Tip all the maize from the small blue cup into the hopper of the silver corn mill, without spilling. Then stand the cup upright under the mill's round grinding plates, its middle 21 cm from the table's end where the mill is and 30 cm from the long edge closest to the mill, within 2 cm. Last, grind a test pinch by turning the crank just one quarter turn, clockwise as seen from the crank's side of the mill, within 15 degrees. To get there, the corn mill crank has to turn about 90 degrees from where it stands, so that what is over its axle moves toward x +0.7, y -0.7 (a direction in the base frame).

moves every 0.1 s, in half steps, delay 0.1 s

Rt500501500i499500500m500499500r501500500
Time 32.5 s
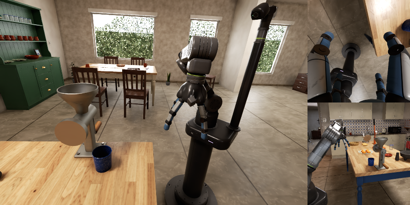C523 R535567366495600499452498588150t500414647i585500647m500585647r415500647e551526455

Ri501500499m500501499r504500501
Rt500522507i500500499m500500499r514500505
Rt500522506i500500499m500500499r514500504
Rt500522506i498500500m500498500r514500504
Rt500523502i497500500m500497500r515500502
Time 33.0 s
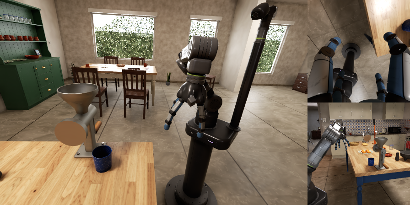C523 R535567366495600499452498588132t500437653i585500646m500585646r429500651e551526455

Rt500523501i496500500m500496500r515500502
Ri496500500m500496500r515500501
Rt500512498i496500500m500496500r515500500
Rt500508498i496500500m500496500r515500500
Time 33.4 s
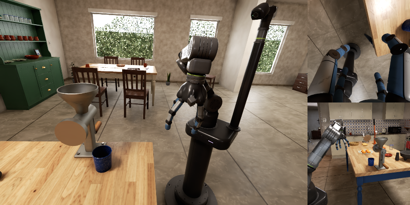C523 R535567366495600499452498588103t500460654i579500646m500579646r447500653e551526455

Rt500507498r514500499
Rt500507497r514500498
Rt500508496r514500497
Rt500508495r513500497
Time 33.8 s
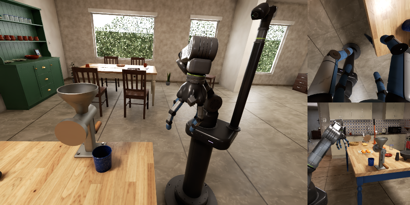C523 R535567366495600499452498588090t500470650i576500646m500576646r464500651e551526455

Rt500506496r510500497
R494504501500498502500t500503498r508500497
R483510504499494506500
R469518509499486510500
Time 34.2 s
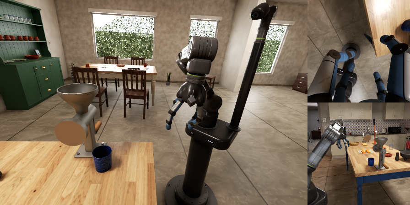C523 R534568366493600499451497587084t500476646i576500646m500576646r475500647e551526455

R458524513498478518500
R446530518498470522500
R437534519495468526500
R427538522495466526500
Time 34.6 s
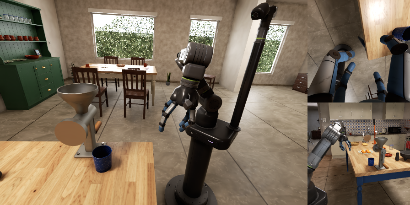C523 R525573369481598495438492578084t500476646i576500646m500576646r476500647e549525462

R425542524495466528500
R419546525497466528500
R417546525497466528500
R415548525497466526500
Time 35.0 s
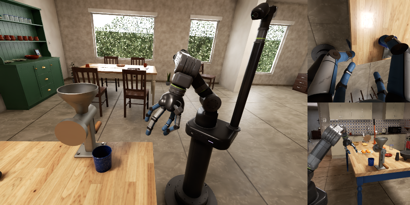C523 R509582373466593487424481563084t500476646i576500646m500576646r476500647e547526471

R414548527495466526500
R417548525495466526500
R419544525495466528500
R423542524497466526500
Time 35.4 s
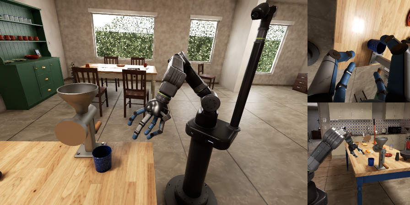C523 R493590378455586476416469545084t500476646i576500646m500576646r476500647e544529481

R427540524497468526500
R433538521495472524500
R444532518496476520500
R454526515496482514500
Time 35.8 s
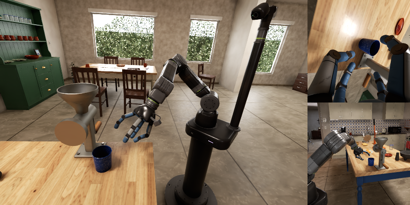C523 R480597381448578465415457530084t500476646i576500646m500576646r476500647e541533489

R464520512499488510500
R475514507
hold
hold
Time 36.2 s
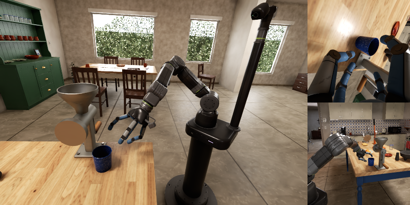C523 R475600383447576462415454526084t500476646i576500646m500576646r476500647e540535491

hold
R492512495498500502500e490512499
R483524490498498504500
R472538483495498506500
R466544480495500506500
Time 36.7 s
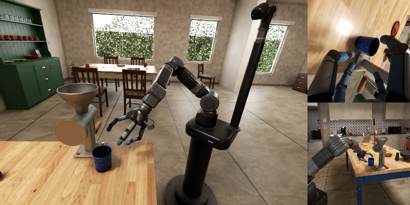C523 R473603382446574460416453526084t500476646i576500646m500576646r476500647e537538490

R462552478
R460552477498500504500
R462552476
R464548478
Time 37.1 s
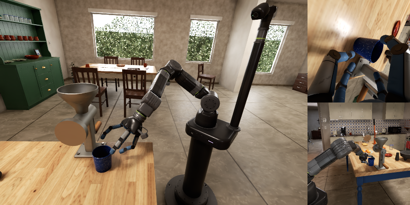C523 R466612377444572459417451527084t500476646i576500646m500576646r476500647e532544485

R470540481
R476530483
R483518488
R489512493
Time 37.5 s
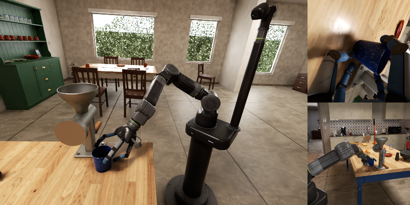C523 R460619374444572459417451527084t500476646i576500646m500576646r476500647e529548481

hold
R498502498
Rt500500501
hold
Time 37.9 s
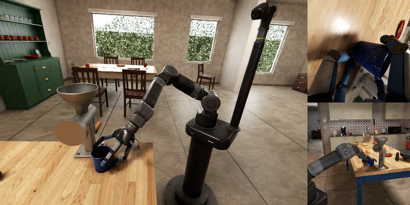C523 R460620373444572459417451527083t500477646i576500646m500576646r476500647e528549480

Rt500499502r501500499
Rt500498502
R500500500t500497501
R504498498t500495500r499500500
R509494495t500495500
R511490493t500495499e500500498
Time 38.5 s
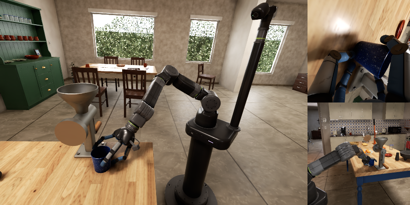C523 R460619373444572459417451527085t500475647i576500646m500576646r477500646e529549480

R509490493
Rt500502499
Rt500504500
hold
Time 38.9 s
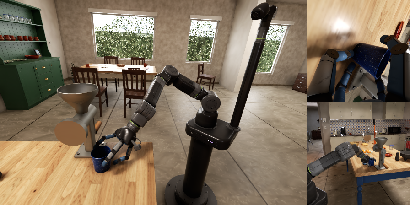C523 R461618372444572459417451527086t500474646i576500646m500576646r476500646e529549480

hold
hold
Ri488500502m500488502
Ri486500502m500486502
Ri486500502m500486502
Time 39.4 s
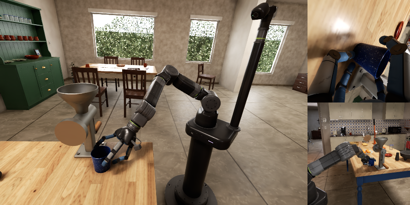C523 R461618372444572459417451527075t500476646i568500648m500568648r476500646e529549480

Ri486500501m500486501
Ri486500500m500486500
Ri486500500m500486500
Ri486501499m501486499
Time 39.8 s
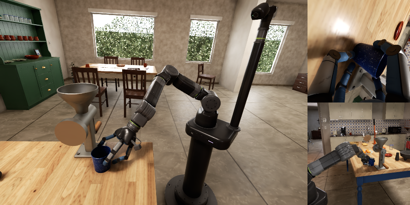C523 R461618372444572459417451527065t500476646i557498649m498557649r476500646e529549480

Ri486503499m503486499
Ri487505499
Ri488506500m505488500
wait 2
R504488496500502498500
R511470493496504498500
R516448486491508495500
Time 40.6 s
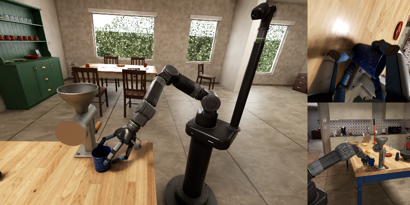C523 R461617372444572459417451527063t500476646i555497649m497556649r476500646e529548480

R518430482485514494500
R521414478477520491500
R523402476473524491500e518470500
R521394474469528488500e518472498
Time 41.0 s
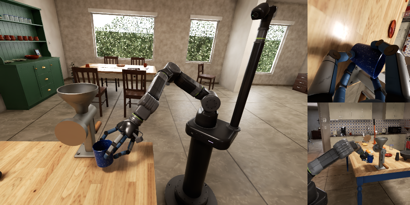C523 R465603368443570456419459541062t500476646i554496649m495554649r476500646e533542480

R519388472469528488500e519472494
R513380471467528488500
R509378473467528488500
R501376474467528488500
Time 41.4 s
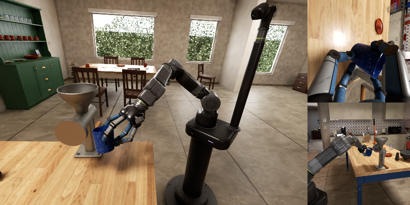C523 R468582363440565453425475562062t500476646i554496649m495554649r476500646e536537478

R496378477469528488500
R488380481469530488500
R484384482467528488500
R473390489467528488500
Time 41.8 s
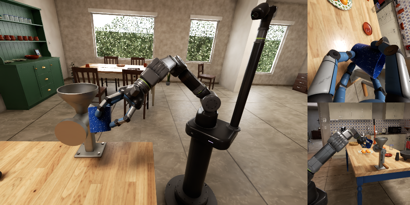C523 R467559359436560453438495578062t500476646i554496649m495554649r476500646e540533473

R466396496467528488500
R458406501469528488500
R451416507469530488500
R442430512469530488500
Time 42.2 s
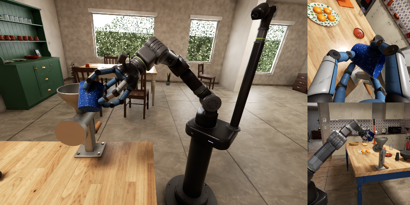C523 R460540358432556452453517587062t500476646i554496649m495555649r476500646e541532466

R440440517467530490500
R435452523467528490500
R435464527469528490500
R437476527469528488500
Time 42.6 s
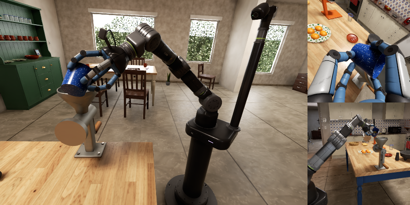C523 R449529361427552454472538588062t500476646i554496649m495555649r476500646e540534459

R443484526471526491500
R451492525477520493500
R462498520484514496500
R477500511
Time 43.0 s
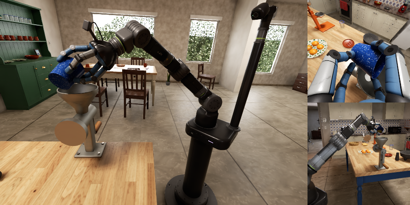C523 R439527366424549457487553584062t500476646i553496649m495555649r476500646e539536456

hold
hold
hold
hold
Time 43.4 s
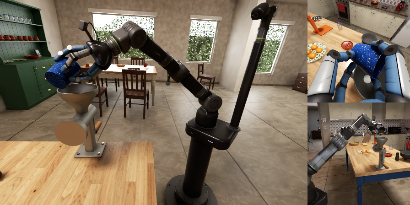C523 R436527367423548458490556582062t500476646i553496649m495555649r476500646e539537455

hold
hold
hold
hold
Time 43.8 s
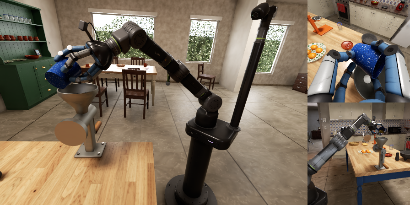C523 R436527367423548458490556582062t500476646i553496649m495555649r476500646e539537455

hold
hold
hold
hold
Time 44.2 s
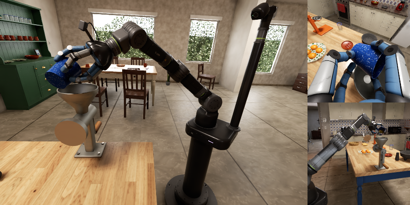C523 R436527367423548458490556582062t500476646i553496649m495555649r476500646e539537455

R498498502492504497500
R496496502484508496500
R494494501474512495500
R492494499466516494500
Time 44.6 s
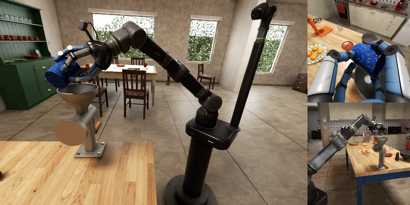C523 R436527367423547457493560580062t500476646i553496649m495555649r476500646e539537456

R490492501462516494500
R492492501460516494500
R491492505460516494500e495500528
R494492503460514494500
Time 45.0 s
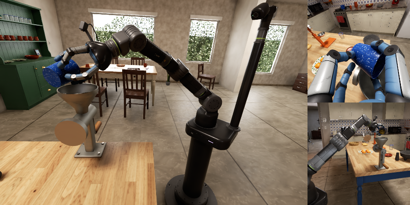C523 R434525367420540455504578562062t500476646i553496649m495555649r476500646e538536461

R493494507462514496500
R495492509462512496500
R497492512462512498500
R497492512462510498500
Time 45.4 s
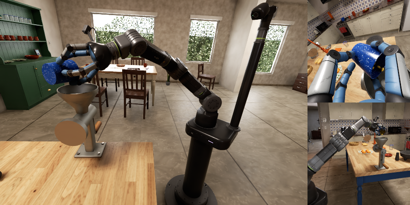C523 R433523369417531453511591540062t500476646i554496649m495555649r476500646e538535466

R498492514462510500500
R500494514462508500500
R502494516462506502500
R504496517463504504500
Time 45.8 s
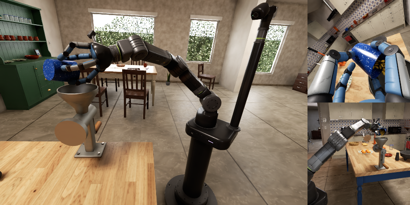C523 R432522371414520452514598516063t500476646i554496649m495555649r476500646e540532473

R504498519463504506500
R506500519463502508500
R508498519465502508500
R508498519467500508500
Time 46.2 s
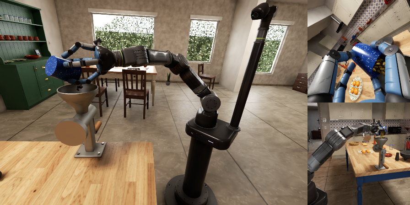C523 R433521375413504451509599492062t500476646i554496649m495555649r476500646e541531480

R504498515475500507500
R503498510481500506500
hold
hold
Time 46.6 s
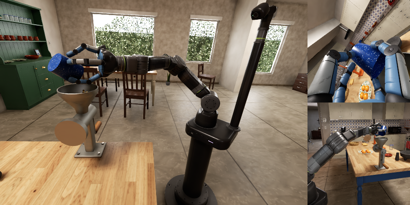C523 R434521377413493452505597477062t500476646i554496649m495555649r476500646e538535484

hold
hold
hold
hold
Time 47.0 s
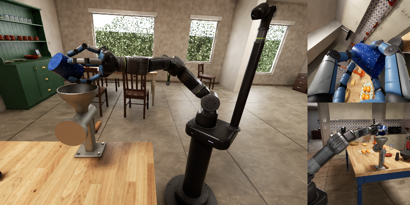C523 R434520377413493452505597476062t500476646i554496649m495555649r476500646e538535484

hold
hold
hold
R506498499504500500500
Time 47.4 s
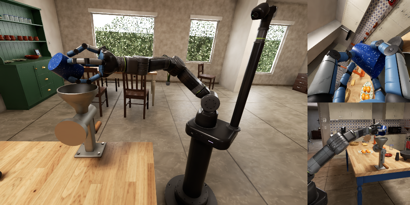C523 R434520377413493452505597476062t500476646i554496649m495555649r476500646e538535484

R514496500510500501500
R523496496522500504500
R528496497532500506500
R537500494540498506500
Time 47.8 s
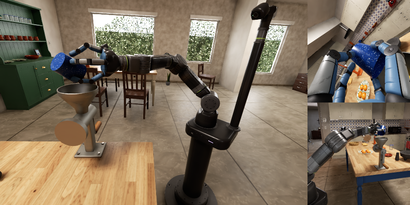C523 R438520377413497451503599488062t500476646i554496649m495555649r476500646e543530484

R541504495544498507500
R545510493544498507500
R547512493544498507500e551460490
R549516493544498507500e551464490
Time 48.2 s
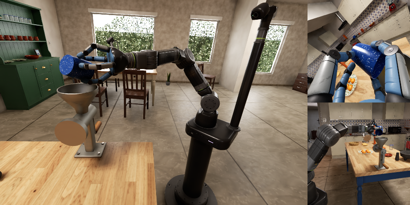C523 R446522375414507450498599516062t500476646i554496649m495555649r476500646e553521481

R549518493544496507500
R551520494544496507500
R549524495542494507500
R549528493542492507500
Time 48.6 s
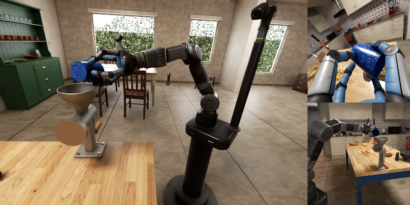C523 R456526374414517451493590542062t500476646i554496649m495555649r476500646e563515480

R545532493542492507500
R545536493544490507500
R541540497542488507500
R536546498542486507500
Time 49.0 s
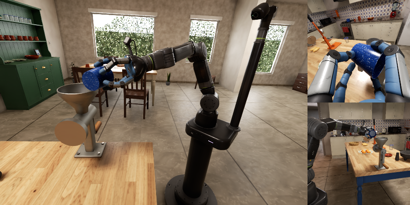C523 R464533373416526452486575564062t500476646i554496649m495555649r476500646e569512479

R530552499542486507500
R524560501542486507500
R518564500540486506500e489504507
R512572501540484506500e481508508
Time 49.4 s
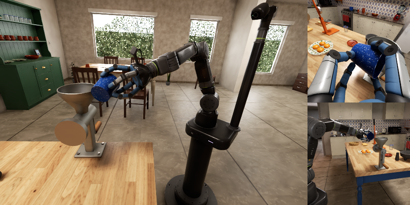C523 R469544373420535452476555580062t500476646i553496649m495555649r476500646e570512479

R506576503540482506500e473512507
R502580504540482506500
R496582504540482504500
R492586503540482504500
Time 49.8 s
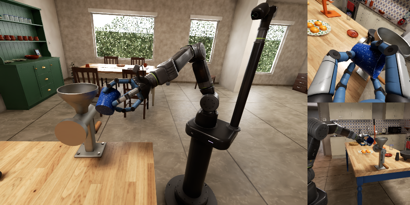C523 R470557374423543453466535587062t500476646i553496649m495555649r476500646e566513480

R488588503540482504500
R484588500540480504500
R480588498538480504500
R476588497538480504500
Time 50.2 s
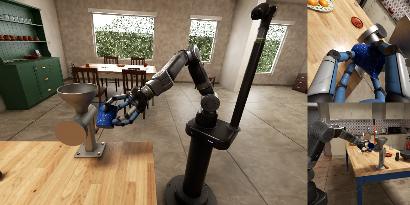C523 R467576374428554456453508588062t500476646i553496649m495555649r476500646e556519479

R474586495538480504500e441542483
R471584493538480504500e440546479
R467580488538480504500e443550473
R464576484538480504500
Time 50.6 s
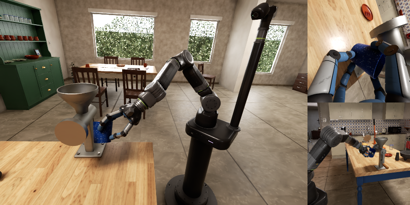C523 R462592373432562462442486580062t500476646i553496649m495555649r476500646e545527475

R460572479538480504500
R457566475538480504500
R455560469538480504500
R456552465536478504500
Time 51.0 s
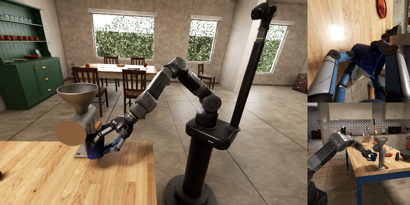C523 R455603369434568468434469568062t500476646i554496649m495555649r476500646e538535469

R456546463532478504500
R456540465526482501500
R460536465520484500500
R465530470514488500500
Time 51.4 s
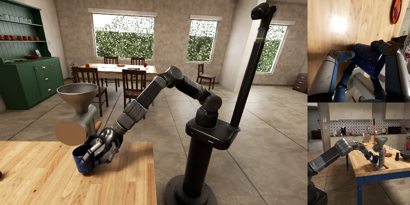C523 R446613362438574474426455550062t500476646i554496649m495555649r476500646e530550456

R472526477508492501500
R481520486504496500500
R489514493
hold
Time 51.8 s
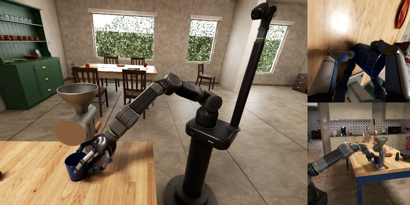C523 R442617359439575475424453545062t500476646i554496649m495555649r476500646e529556451

hold
hold
Ri511500500m500510500
Ri514500499m500514499
Ri514500499m500514499
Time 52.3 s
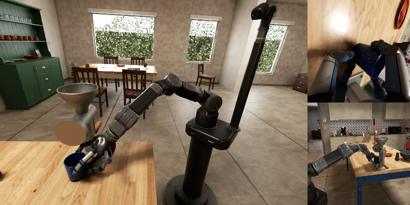C523 R441617359439575475424453545066t500476646i558497649m496559649r476500646e529556451

Ri514501498m501514498
Ri511502498m503510498
Ri508502499
Ri503502499m503503499
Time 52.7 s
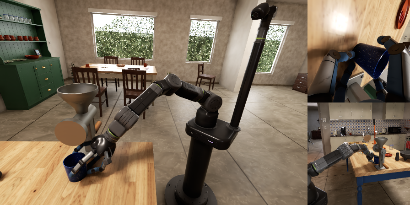C523 R441618359439575475424453545082t500476646i574498647m498574647r476500646e529556451

hold
hold
R508496503
R517488508
R535474514
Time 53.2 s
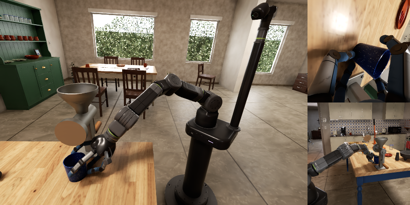C523 R442617359439575475424453545084t500476646i576500647m500576646r476500646e529555452

R552460520
R574454522498502500500
R586454526496504500500
R578462521496504500500e532440540
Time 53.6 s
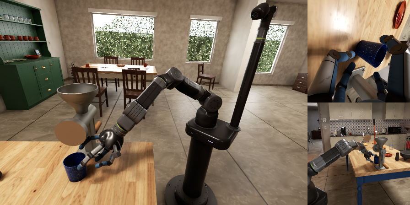C523 R453610363438574474425453546084t500476646i576500647m500576646r476500646e534543459

R559472517
R531484510
R514492504
hold
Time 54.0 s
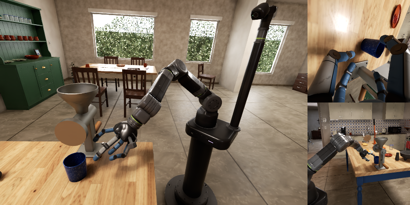C523 R463605365438574474425454548084t500476646i576500647m500576646r476500646e537537463

hold
hold
R494498519498502500500t500484500i494500500m500494500r484500500
R487494543496504500500i489500500m500488500
R480492570494508499500i488500500m500488500
